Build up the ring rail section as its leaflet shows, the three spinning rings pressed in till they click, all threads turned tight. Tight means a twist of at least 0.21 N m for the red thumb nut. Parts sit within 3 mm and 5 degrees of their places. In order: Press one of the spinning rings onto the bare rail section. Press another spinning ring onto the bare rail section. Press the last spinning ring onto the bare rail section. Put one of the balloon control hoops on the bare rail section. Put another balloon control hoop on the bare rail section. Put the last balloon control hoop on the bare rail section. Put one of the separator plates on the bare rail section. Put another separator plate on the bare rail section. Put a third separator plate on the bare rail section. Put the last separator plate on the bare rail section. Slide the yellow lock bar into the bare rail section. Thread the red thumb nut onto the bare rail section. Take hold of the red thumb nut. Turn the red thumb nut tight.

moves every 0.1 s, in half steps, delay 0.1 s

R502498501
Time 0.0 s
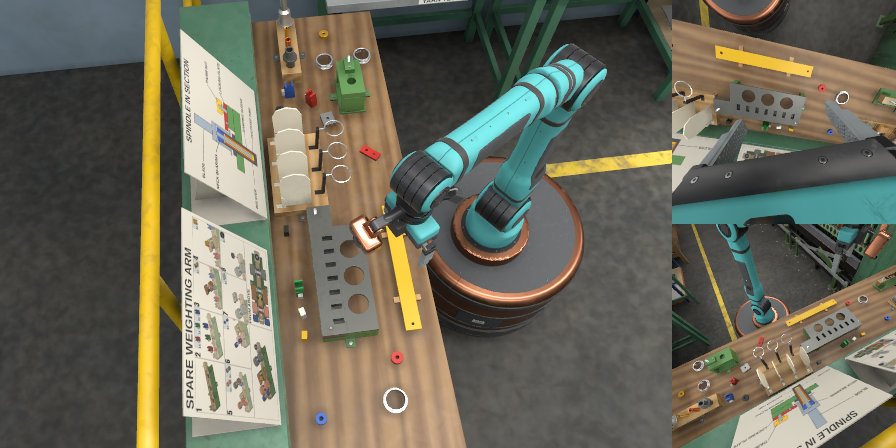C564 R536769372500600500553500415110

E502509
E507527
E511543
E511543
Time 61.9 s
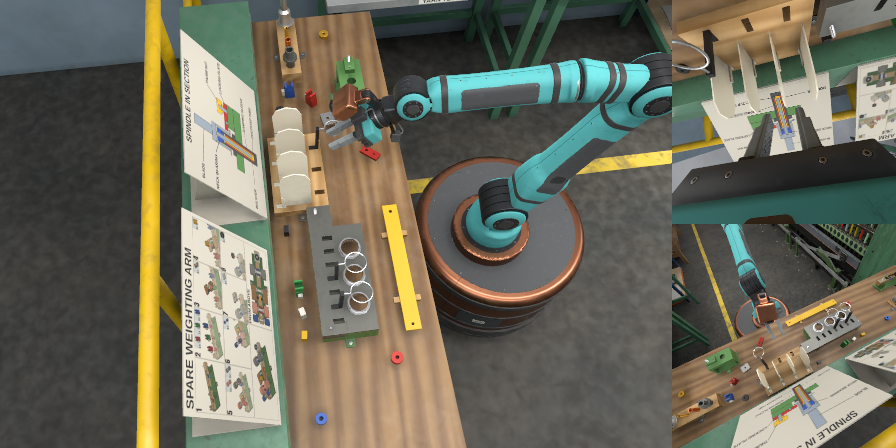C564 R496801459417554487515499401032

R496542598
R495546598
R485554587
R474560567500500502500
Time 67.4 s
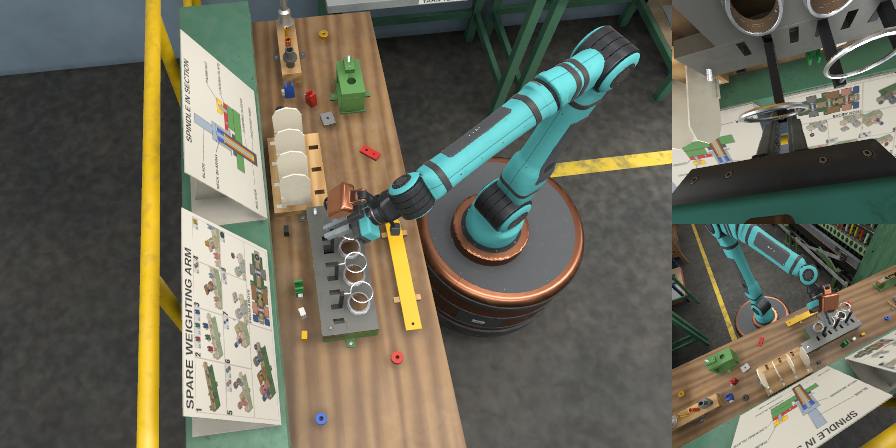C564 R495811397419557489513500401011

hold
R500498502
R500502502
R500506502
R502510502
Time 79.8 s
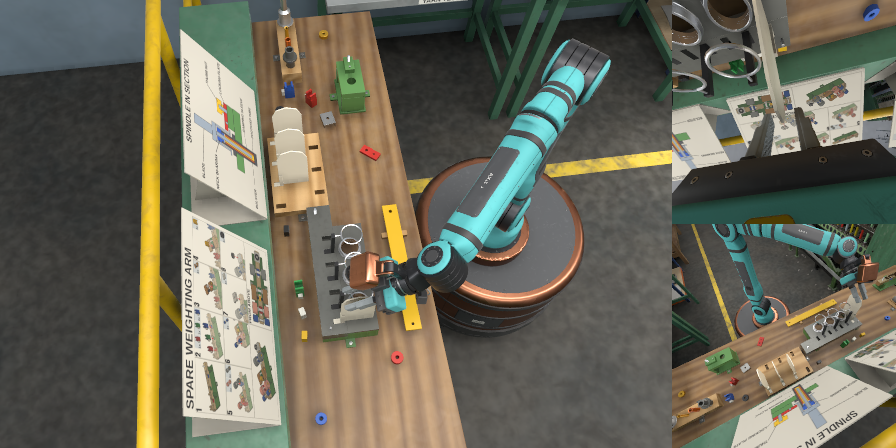C564 R507798352418556489513500401029

R495458560
R482470585
R475476603
R473480613
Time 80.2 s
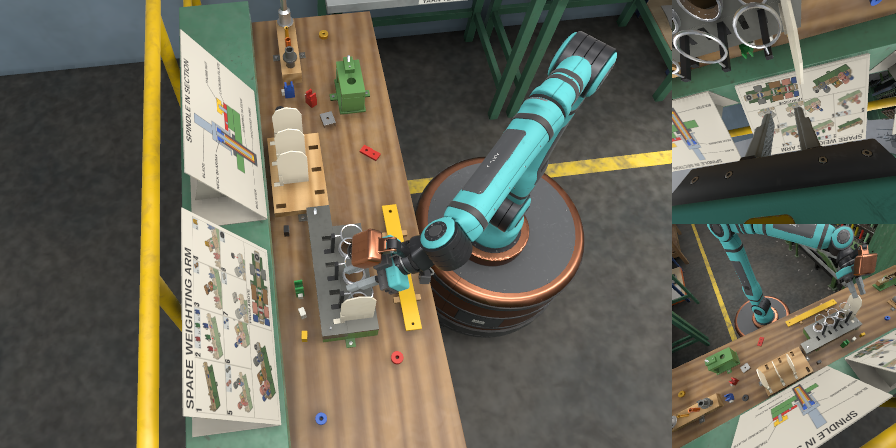C564 R506792362418556489513500401029

R473484617
R473488617
R473492617
R473496617
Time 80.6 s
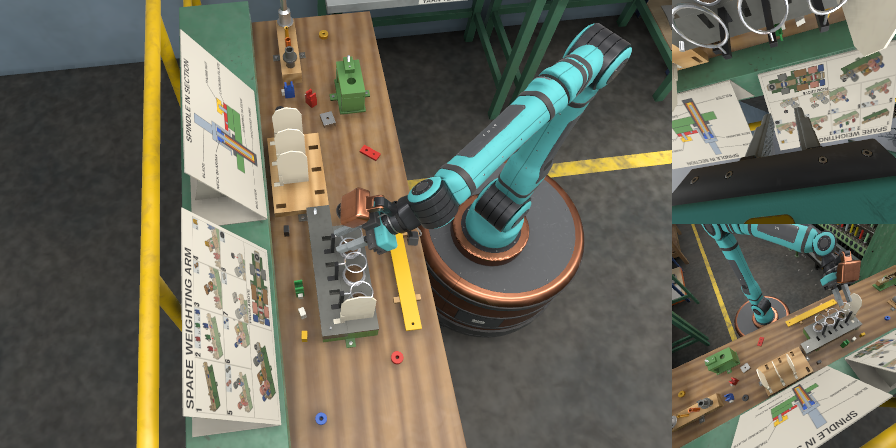C564 R500789386418556489513500401029

R473496617
R473498617500500500500
R473498617
R472502617
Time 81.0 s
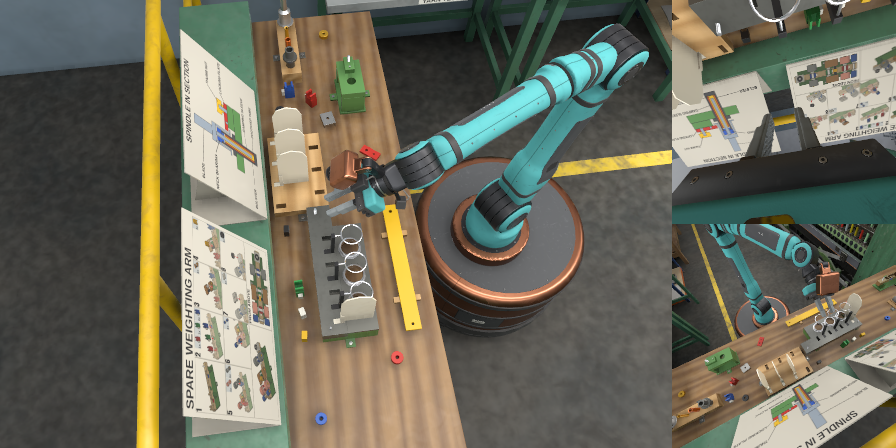C564 R495788405418556489514500401029

R474506617
R474512615
R472516615
R472526613
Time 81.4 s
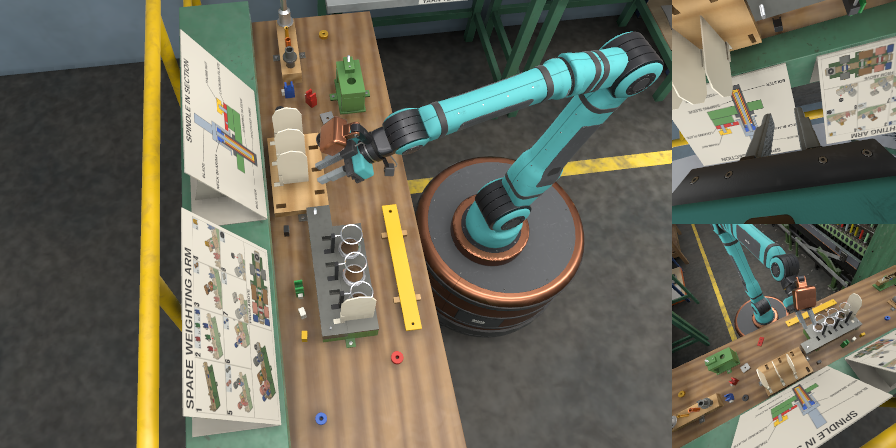C564 R490790428418556488514499401029

R474536609
R475546595
R475552575
R466560547
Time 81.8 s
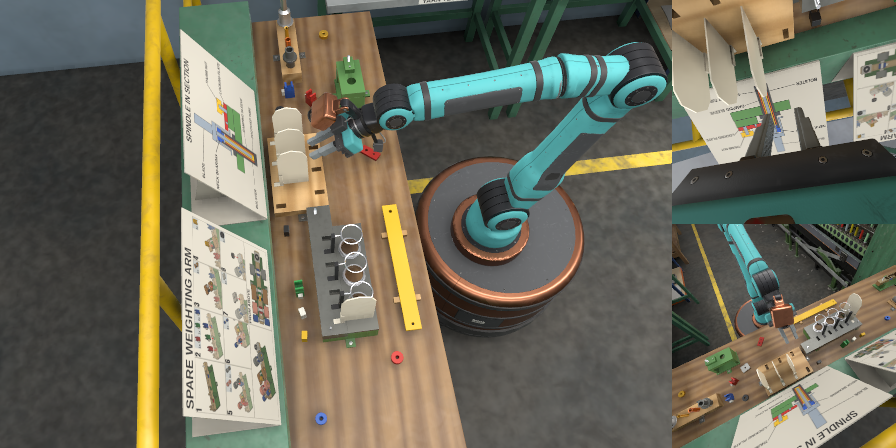C564 R484796448418556488514499401029

R455564524
R456558506
R466542499
R484520499
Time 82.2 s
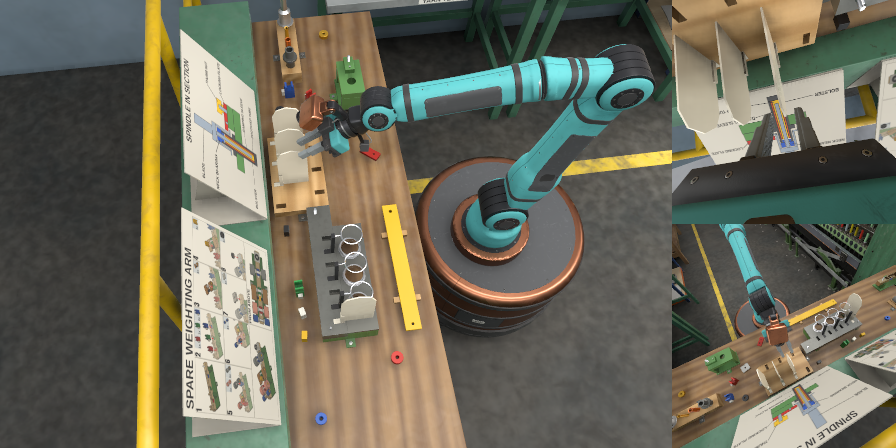C564 R476808454418556489513500401029

hold
hold
hold
R488502496
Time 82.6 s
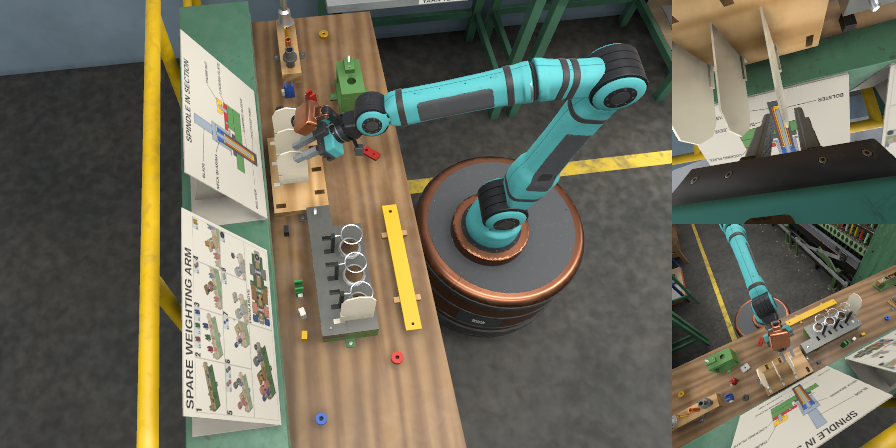C564 R474811454418556489513500401029

R472508495500498500500
R458512494
R456512494
R462508493
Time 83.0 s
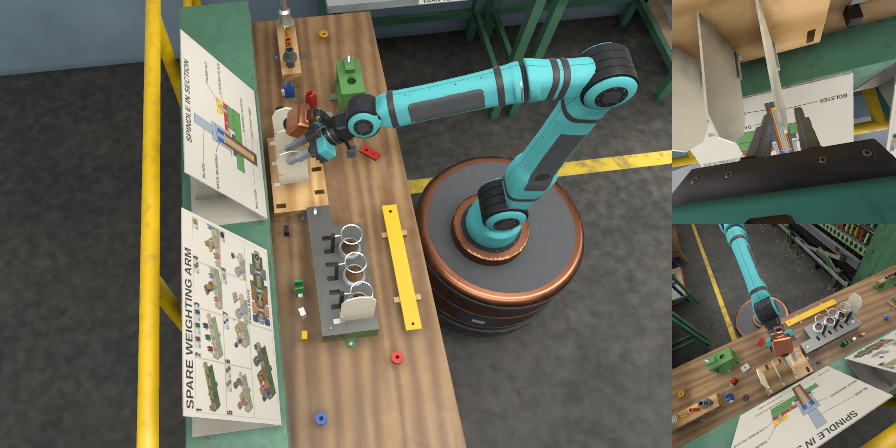C564 R468813453418557488514500401029

R470506495
R484504499
hold
R502498500
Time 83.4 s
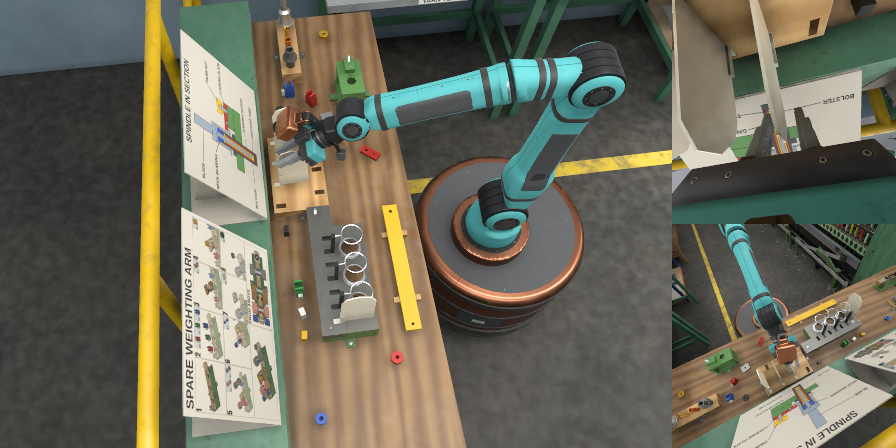C564 R462815452418557488514500401029

hold
R502498500500500500470
hold
hold
hold
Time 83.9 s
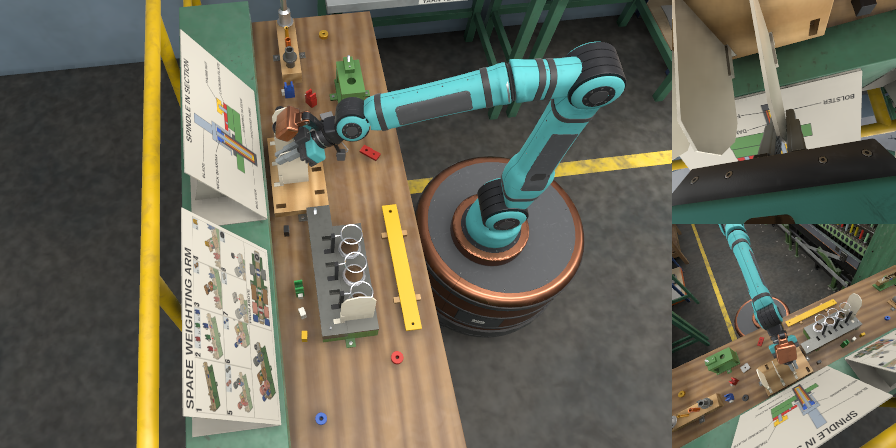C564 R463815452418557488514500401002

hold
hold
hold
R504498500
R504498498
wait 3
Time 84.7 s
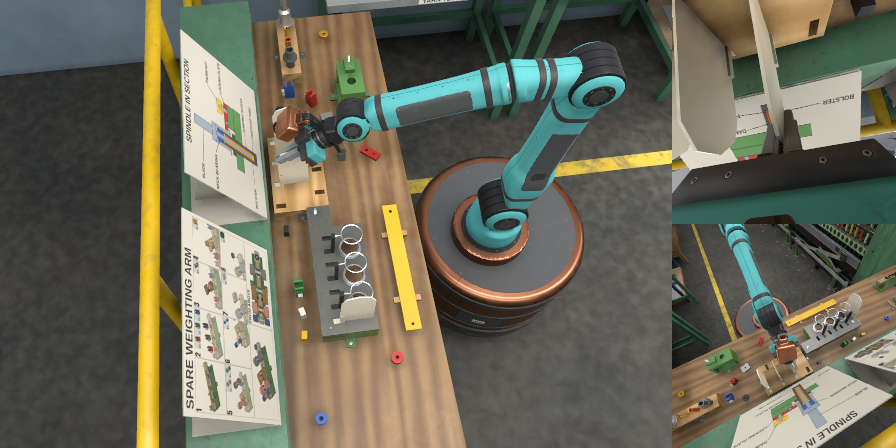C564 R463815452418557488514500401002

R502482500
R504462500
R506436498
R508420490
R517408467
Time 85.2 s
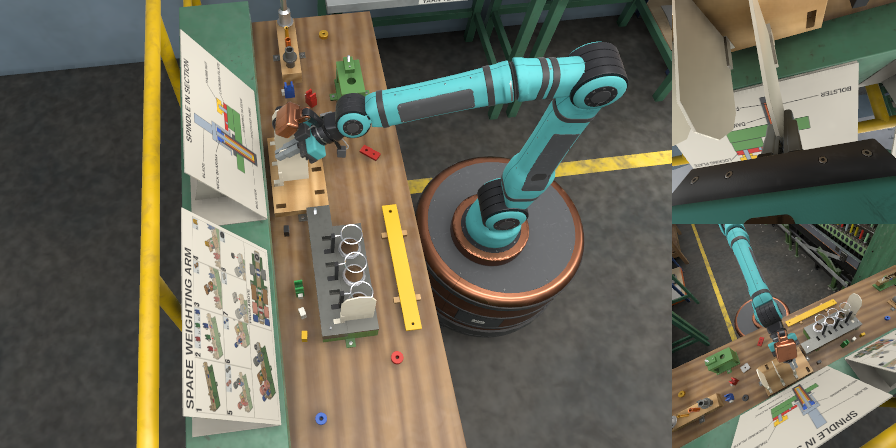C564 R463809452418557488514500401002

R526402445
R536402429
R541406421
R543412415
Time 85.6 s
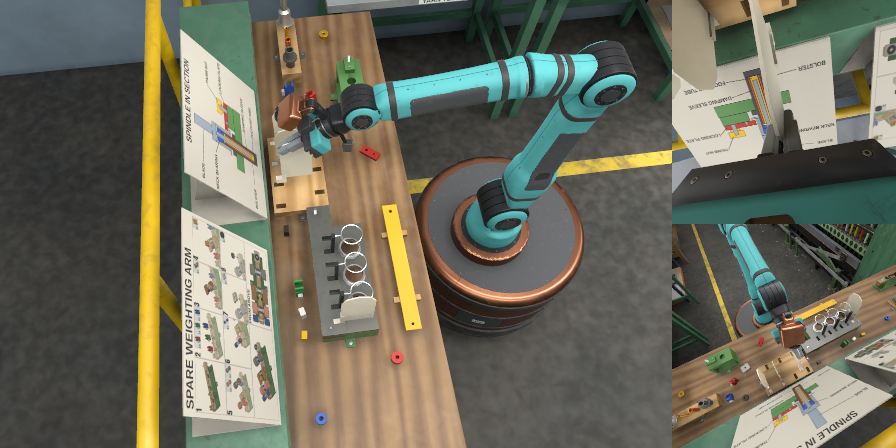C564 R467792443418557489514500401002

R545416410
R547424408
R549434404
R550450398500500500500
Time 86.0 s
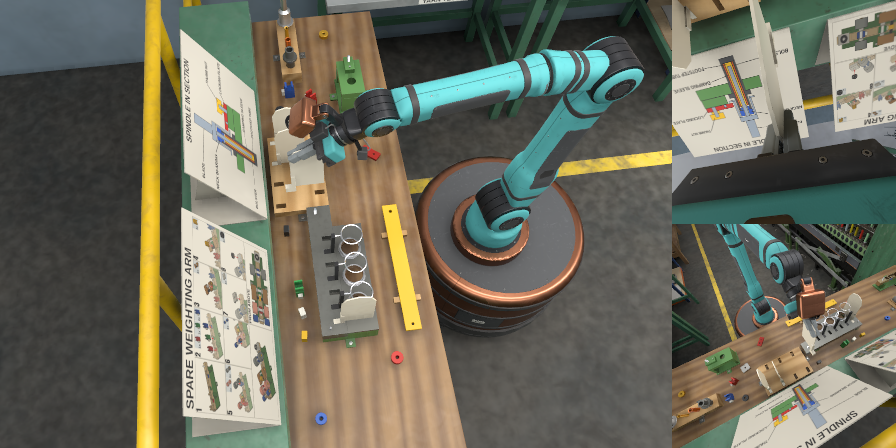C564 R476774424418557489514500401002

R552466392
R554482388
R555492386
R557498386
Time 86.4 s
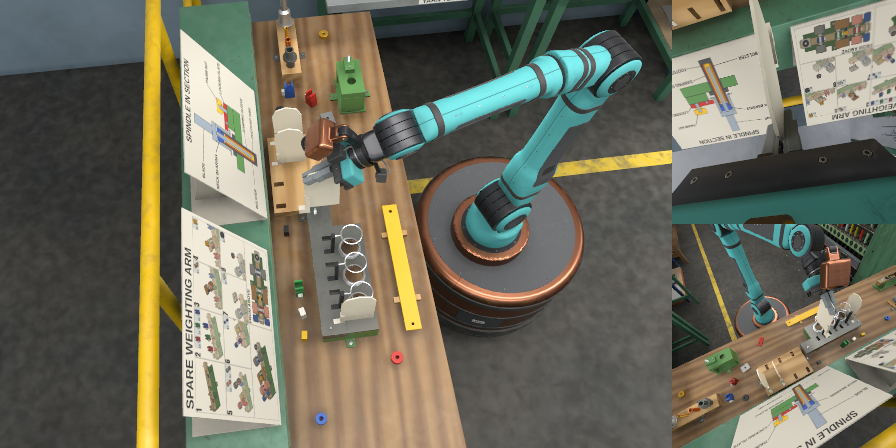C564 R485769406418557489513500401002

R557500386
R555500388
R552506392
R544526412
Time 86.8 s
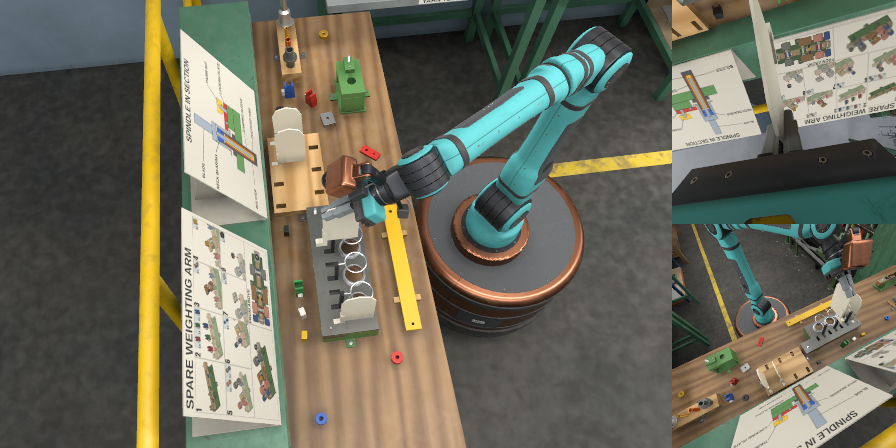C564 R495769384418556489513500401002

R533552435
R519578463
R509594484
R504600498
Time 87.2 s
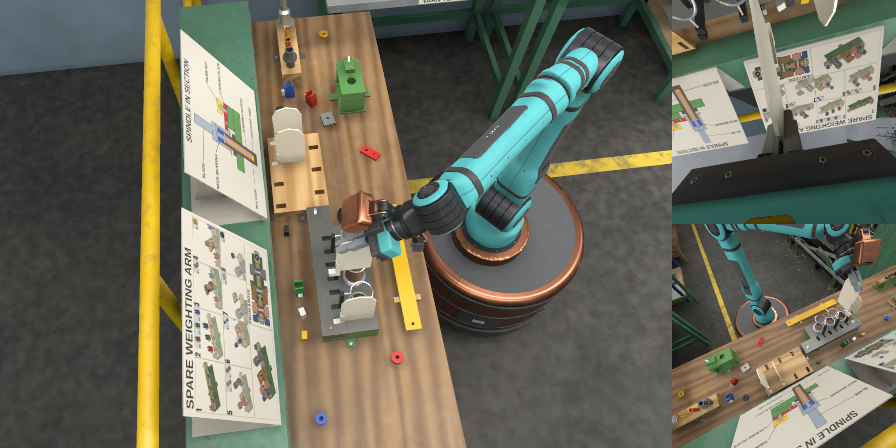C564 R502780370418556489513500401002

R502596502
R502580504
R502558504
R502530502
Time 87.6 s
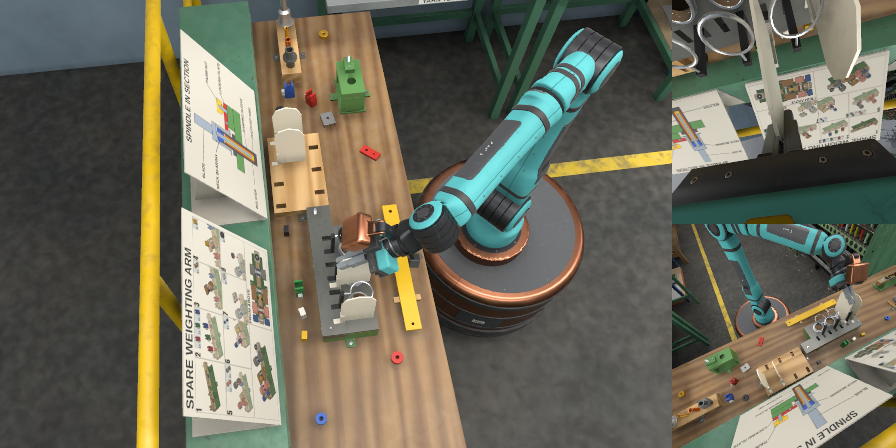C564 R502797369418557489514500401002

R502512502
hold
hold
hold
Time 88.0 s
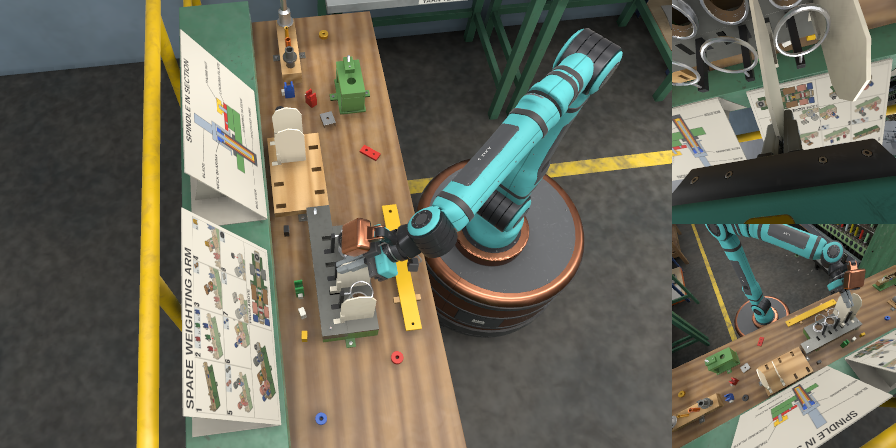C564 R502800370418557489514500401002

hold
hold
R500496502
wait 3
R500500502
R500504502
R500508502500502500500
R500510502
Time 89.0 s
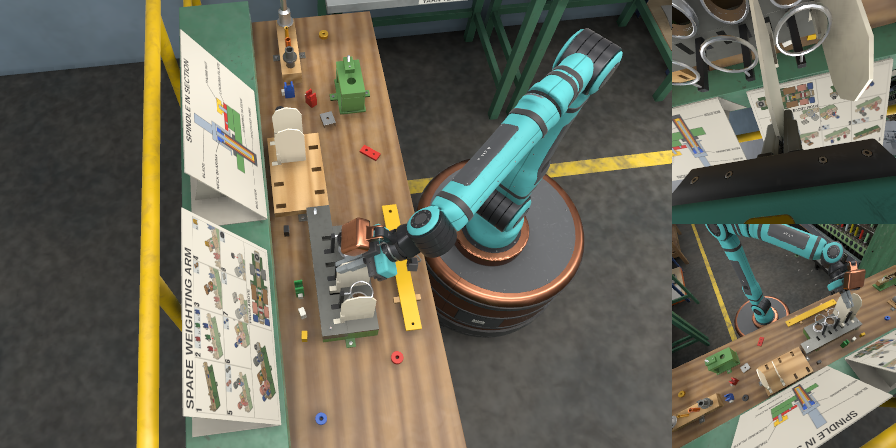C564 R502801370418557489514500401002

R502510502
R502510502
R502510502
R500512502
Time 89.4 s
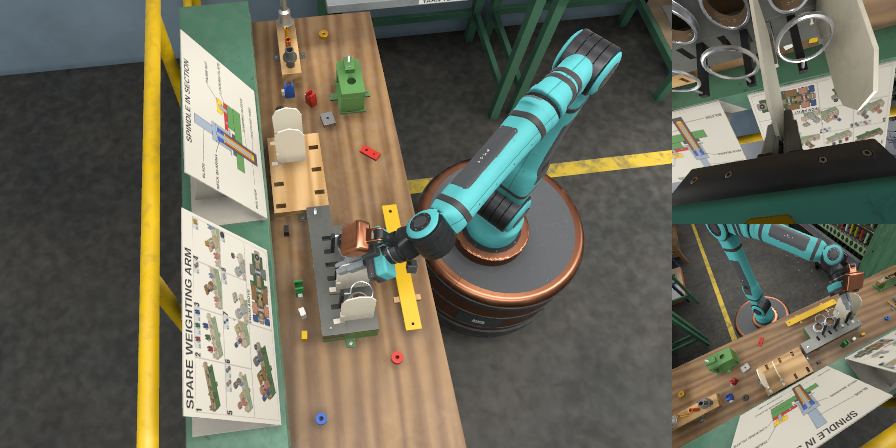C564 R502803370418557489513500401002

R500512502
R502512502
R502510502
R502508502
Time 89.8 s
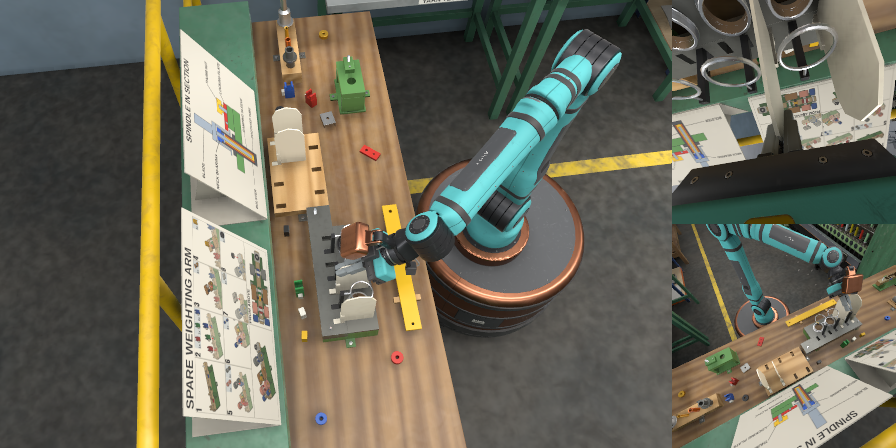C564 R502806370418557489513500401002

R502506500
hold
hold
R500498502
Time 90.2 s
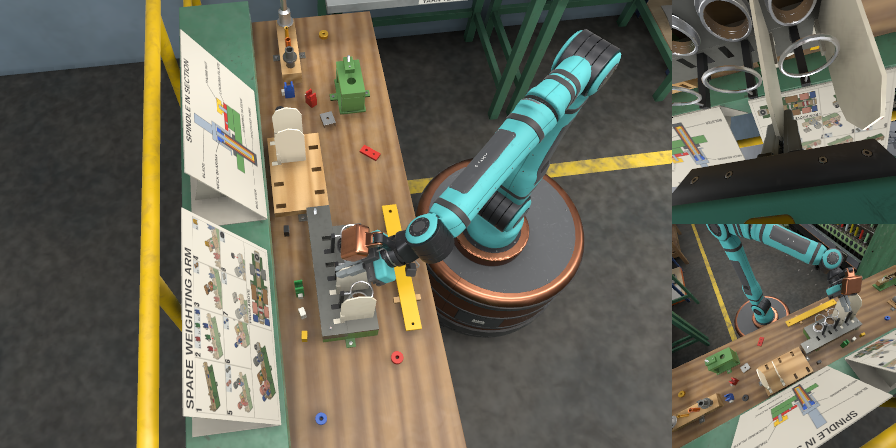C564 R502807370418557490513500401002

hold
R500498502500500500527
hold
hold
R502496502
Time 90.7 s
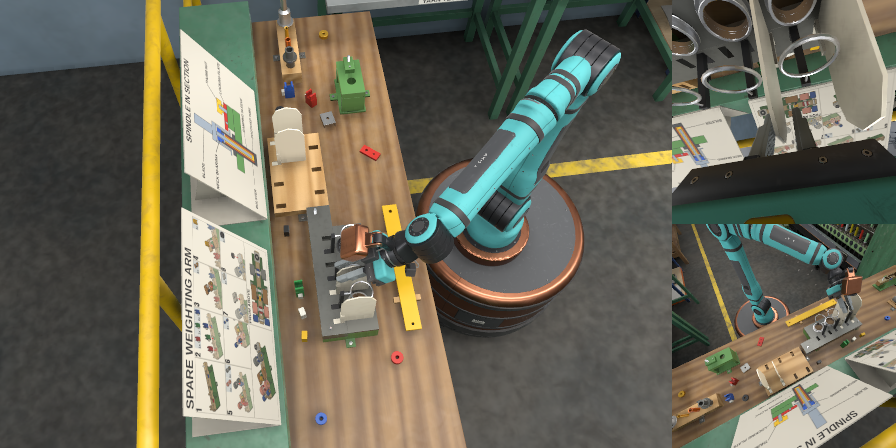C564 R502807370418557490513500401029

hold
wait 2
R508476502
R516454505
R522432509
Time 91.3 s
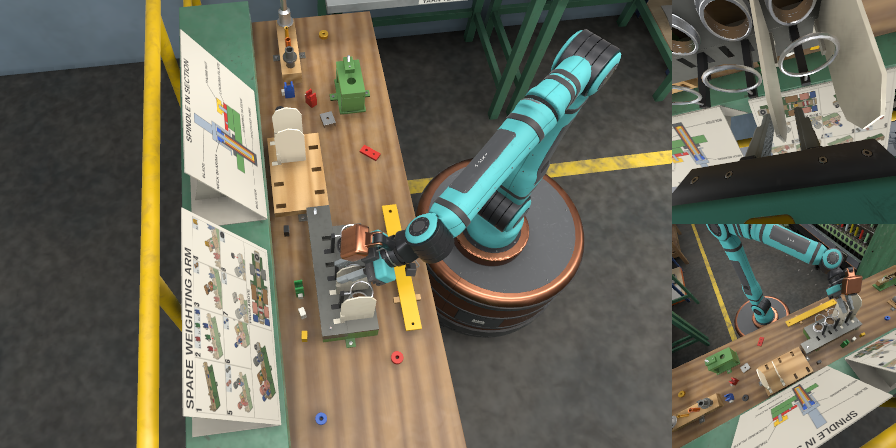C564 R502806370418557490513500401029

R521428517
R510438536
R496458556
R484470583
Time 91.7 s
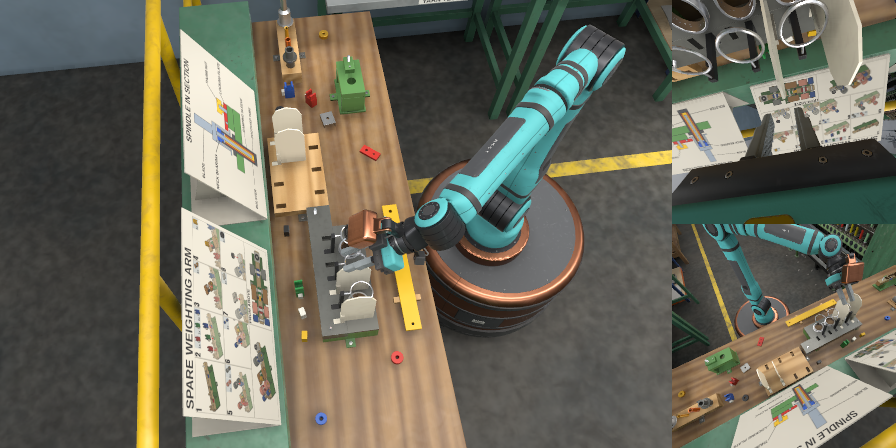C564 R505794373418557489513500401029

R476474601
R473480613500500502500
R473484615
R473490615
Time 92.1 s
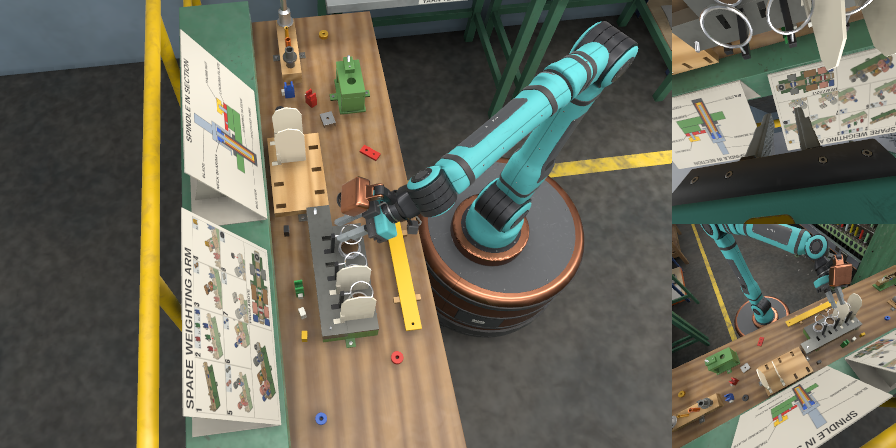C564 R501789390418557489513500401029

R473490615
R473494617500500500500
R472496617
R472498617
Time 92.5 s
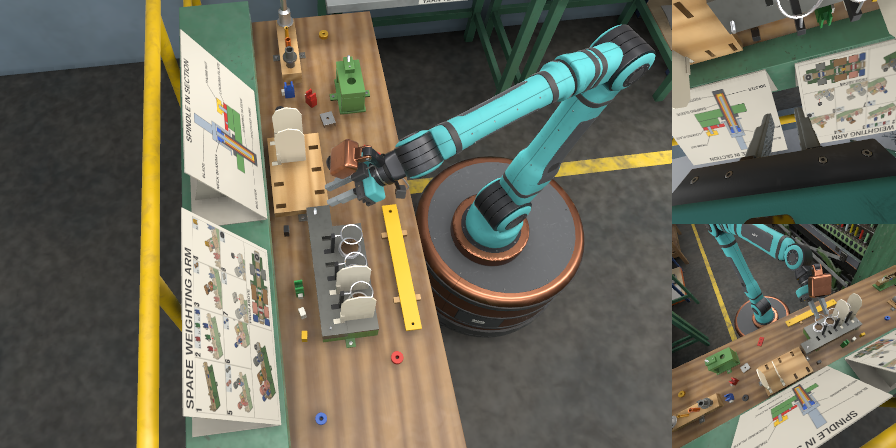C564 R495788412418557489514500401029

R472500615
R474502617
R474506617
R474512615
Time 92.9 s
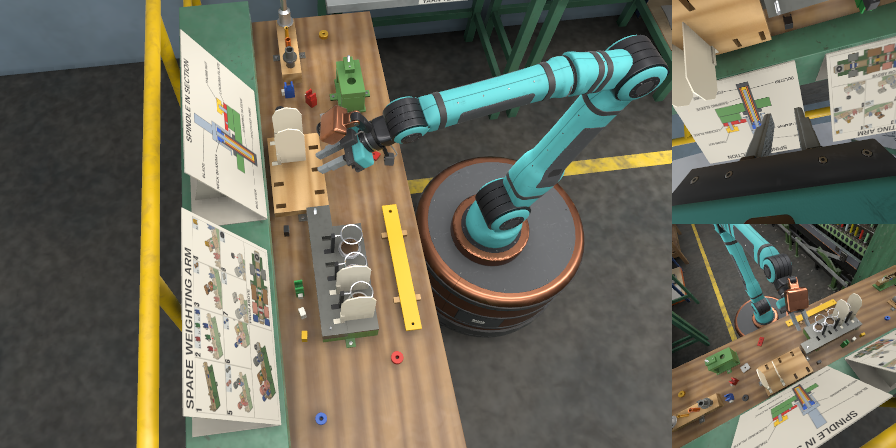C564 R489789437418557488514500401029

R472518613
R474528613
R474538609
R477546593
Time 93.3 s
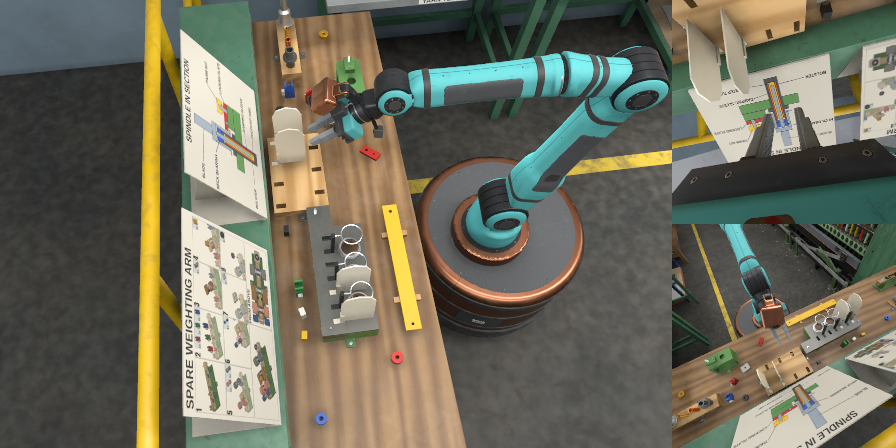C564 R484793459418556488514500401029

R474552573
R466560545
R455566522
R456558506
